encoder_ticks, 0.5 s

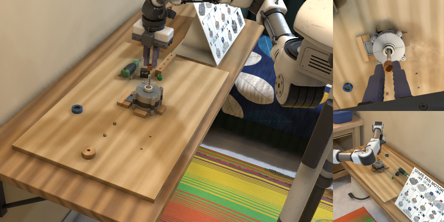R joints 49 103 -78 113 -74 96 -39, 673 69 187, 0 -1 -100, -97 -26 0, 14. Torso joints 619. Base. Camera -33 1008 898, 44 -66 -60, -79 -61 9
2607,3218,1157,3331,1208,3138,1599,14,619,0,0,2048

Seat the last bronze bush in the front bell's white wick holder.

2609,3200,1130,3345,1182,3118,1602,0,619,0,0,2048
